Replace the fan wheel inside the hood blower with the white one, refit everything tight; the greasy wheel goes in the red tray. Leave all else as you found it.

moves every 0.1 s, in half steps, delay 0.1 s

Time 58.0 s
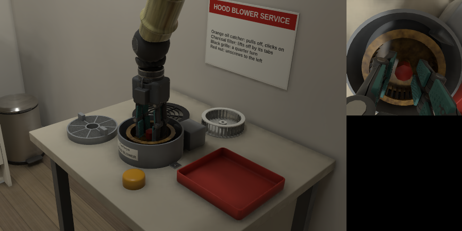C526 R489616466500600500580500440037e513459403

R498500499498606499500
R500500500498606499500e459472537
R499498502500606500500
R499498502500606500500
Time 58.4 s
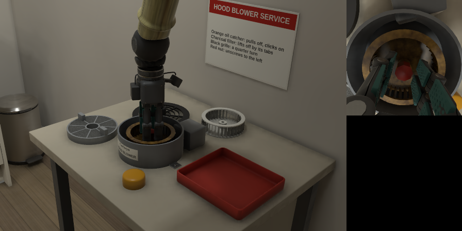C526 R489616466500600499513499401037e506453410

R498500499500606500500
R500500500500606500500
R500500500500592500500
R500498500498564499500
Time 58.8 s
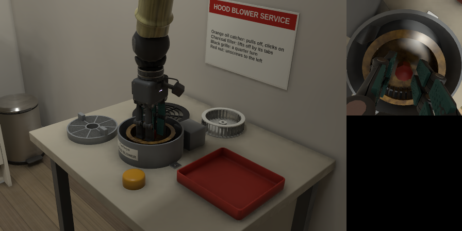C526 R489616466500600500437499422037e496448417

R498498499498538499500
R500500500500516500500
R500500500
hold
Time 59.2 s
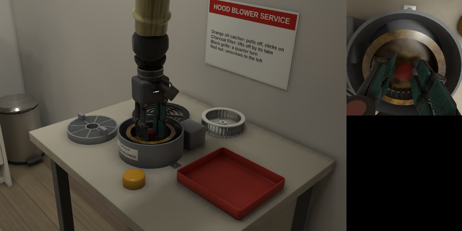C526 R489616466500600499415500447037e492447420

R500498500500498500476
hold
R497500500500500500500
hold
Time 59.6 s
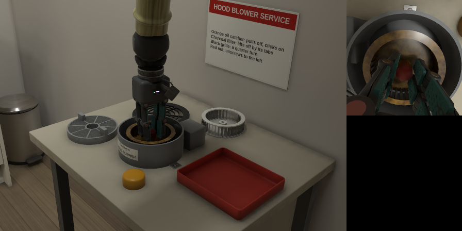C526 R489616466500600499415500447025e492447420

R499498502500494500490
R499494502500478500490
R500490500500454500500e514496486
R500490500500424500500e530504476
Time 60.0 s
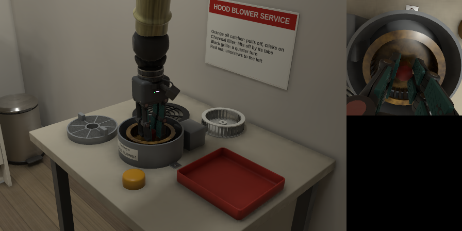C526 R489616466500600499419500441024e493447420

R500490500500404500500
R500490500500396500500
R498490499500394500500
R498490499500396500500
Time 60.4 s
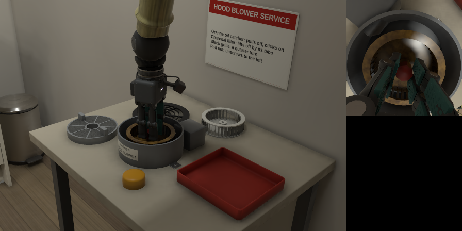C526 R489616466500600499474499404024e501450414

R498490499500396500500
R498490499500396500500e538520464
R498490499500396500500e531518469
R498490499500396500500e530520470
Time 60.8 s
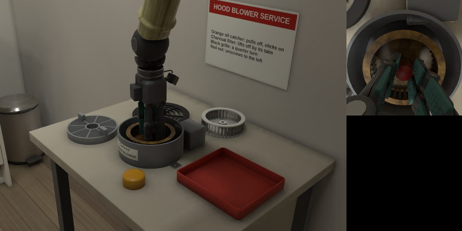C526 R489616467500600500550499414024e510456406

R498490499500394500500e526520475
R498490499500394500500e523516475
R500492497500396500500e519518480
R500492497498396499500
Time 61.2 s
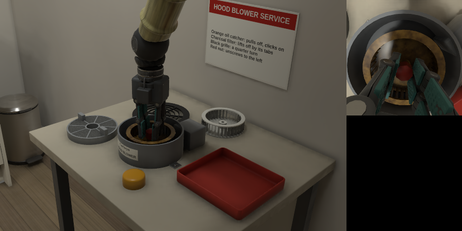C526 R489616467500600500597500476024e516461400

R500492497498396499500
R501492498500396500500
R501492498498396499500
R501492498498398499500
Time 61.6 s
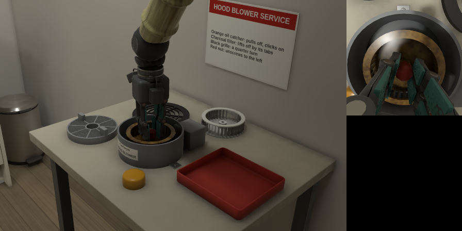C526 R488616467500600500586500552024e520465396

R501492498500400500500
R501492498500400500500
R501492498498400499500
R501492498500400500500
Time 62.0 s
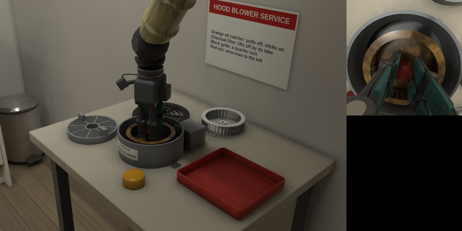C526 R488616467500600499526501597024e522468393

R501492498500400500500
R503492500500400497500
R503492500501400498500
R503492500500400500500
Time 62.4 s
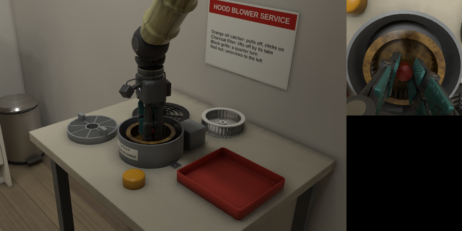C526 R488616466500600499452500588024e524470391

R503492500501402498500
R503492500501418498500
R502492501501438498500
R502492501501464498500
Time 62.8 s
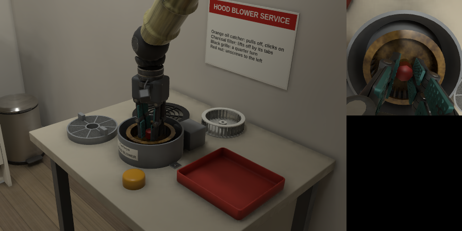C526 R488616466500600499405500531024e525472390

hold
R502492501501498498500
hold
R502492501500502500513
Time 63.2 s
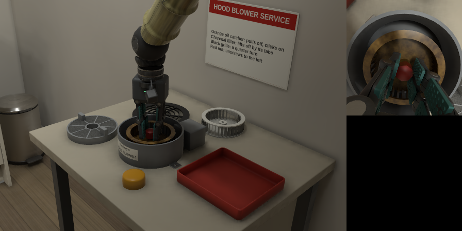C526 R488616466500600499402500520024e525472390

hold
hold
R496502499501500498500
hold
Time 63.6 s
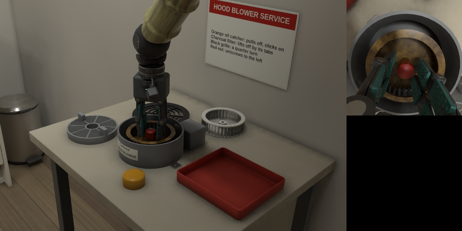C526 R489615467500600499402500520037e525472389

R498504499500514500500
R498506499500532500500
R498504499500560500500
R500500500500586500500e494488508
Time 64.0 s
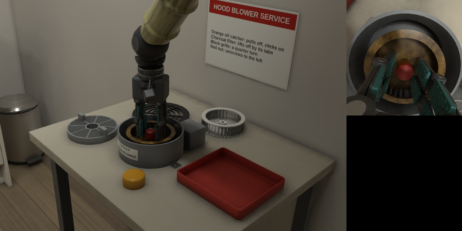C526 R489616466500600500405500531037e525472390

R500500500500598500500
R500500500500602500500
R498498499500602500500
R500498500500600500500
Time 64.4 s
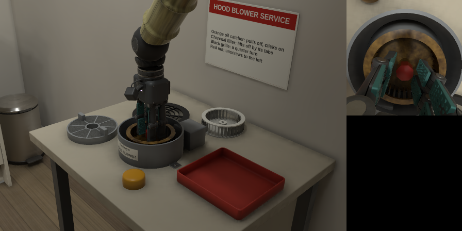C526 R489616466500600500448500585037e523470392

R500500500500600500500
R498500499500602500500
R498500499500602500500
R499498502500600500500e490486512
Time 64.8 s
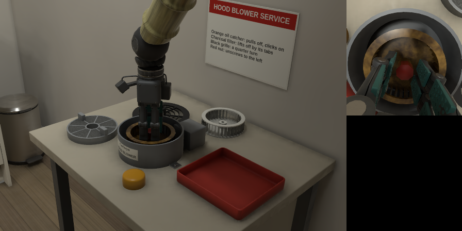C526 R489616466500600499522501598037e522468393

R499498502500600500500
R499498502500600500500
R500500500500600500500
R500500500500602500500
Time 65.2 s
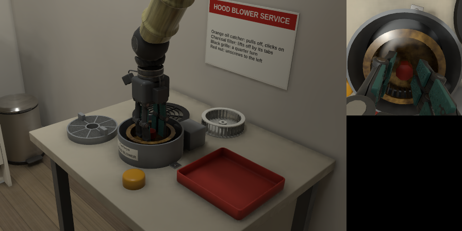C526 R489616467500600499588500548037e520465396

R498500499500602500500e484478516
R497498500500602500500
R499498502500604500500
R500500500500606500500
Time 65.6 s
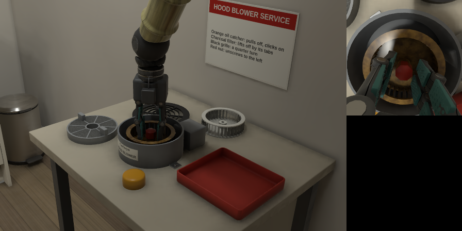C526 R489616466500600499598500482037e517462399

R501500498500606500500
R500498500500606500500
R497498500498606499500e466472532
R497498500498606499500
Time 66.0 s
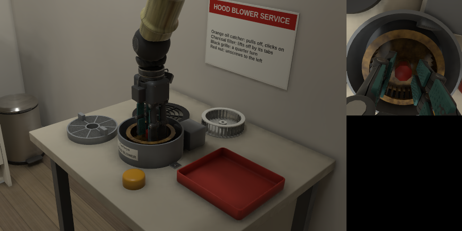C526 R489616466500600499555500417037e513458403

R499500502500606500500
R500500500500606500500
R501500498500606500500
R500498500500606500500e447472542
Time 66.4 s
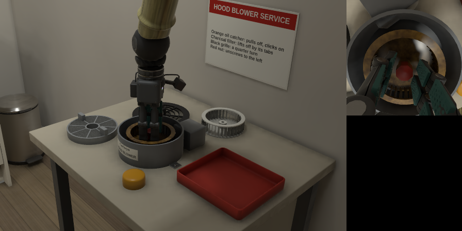C526 R489616466500600499478499402037e505453410

R499498502498596499500
R497498500498570499500
R498500499500542500500
R500500500500520500500e481492513
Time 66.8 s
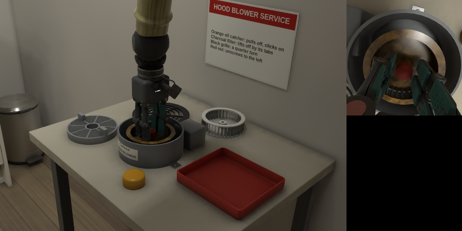C526 R488616466500600499419499442037e495447418

hold
R499498502
R500498500500498500476
R500500500
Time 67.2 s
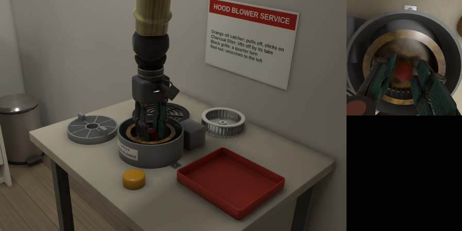C526 R489616466500600499416499446037e493447420

hold
R500500500
R500498500500496500490
R500494500500482500490
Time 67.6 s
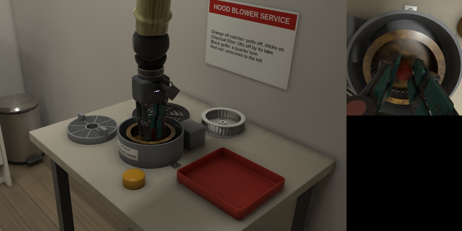C526 R489616466500600499416499446024e493447419

R500492500500460500500
R500490500500430500500
R500490500500406500500
R500490500500396500500
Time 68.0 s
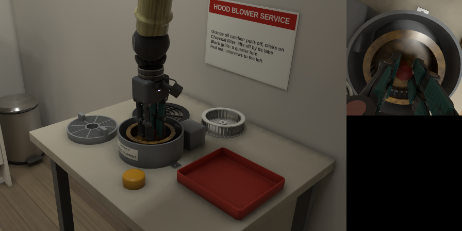C526 R489616466500600499437499423024e497448416

R500490500500396500500
R500490500500396500500
R498490499500396500500e538518464
R498490499500396500500e534520468
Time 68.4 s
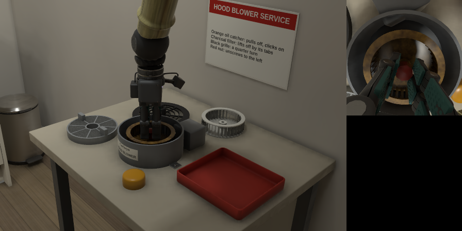C526 R489616466500600499511499401024e507454408

R498490499500396500500e531518469
R500490500500396500500e529520472
R500492500500396500500e526516472
R500492500500396500500e522516477
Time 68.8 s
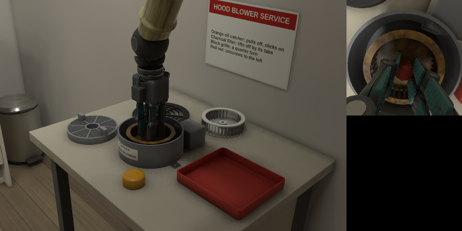C526 R489616467500600499578499438024e514459402

R501492498500396500500e520512475
R501492498500396500500
R501492498498396499500
R501492498498396499500
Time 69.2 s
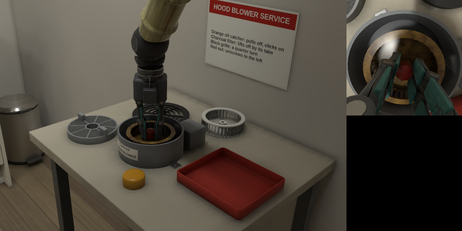C526 R488615467500600500599500512024e518463398

R501492498500396500500
R501492498498396499500
R501492498498396499500
R501492498500398500500
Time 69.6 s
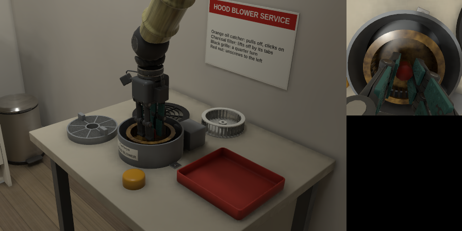C526 R488615467500600500561500579024e521467394

R501492498498400499500
R501492498498400499500
R501492498500400500500
R501492498498402499500
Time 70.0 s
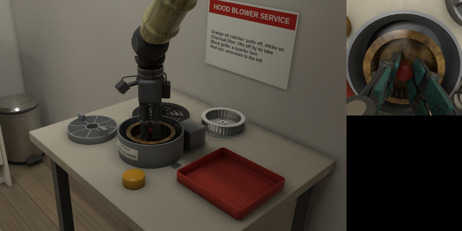C526 R488615466500600500489500599024e523469392

R501492498498402499500
R501492498500400500500
R501492498501402498500
R501492498500416497500
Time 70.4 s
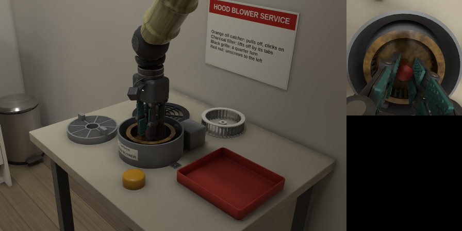C526 R488615466499600499424500565024e525472390

R501492498498434499500
R500492500500462500500
R500492500501486498500
hold
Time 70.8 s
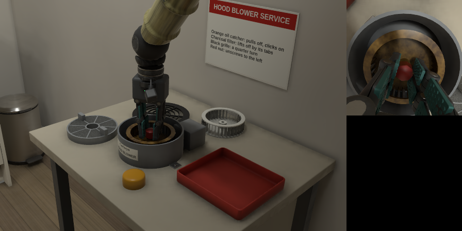C526 R488615466499600499402500521024e525473389

hold
R501492498500502500513
hold
hold
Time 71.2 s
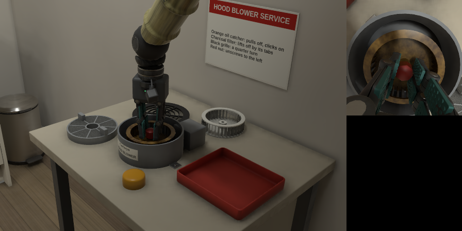C526 R489615466499600499402499520027e525472389

R497500500
R496504502498506499500
R497506500498520499500
R498506499500542500500
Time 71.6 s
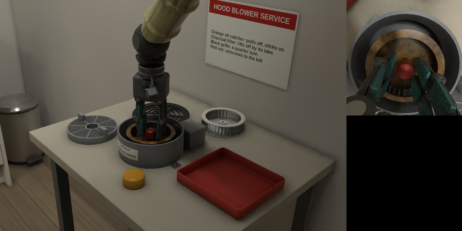C526 R489615467500600499402500522037e525472389

R500502500500572500500
R500500500500594500500
R500500500501602498500e494484508
R498500499501604498500
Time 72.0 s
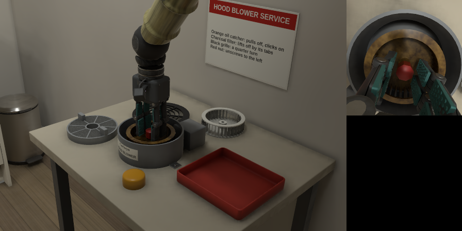C526 R489615467500600499425500566037e524472390

R498498499500602500500
R498498499500602500500
R500500500500602500500
R499500502500602500500
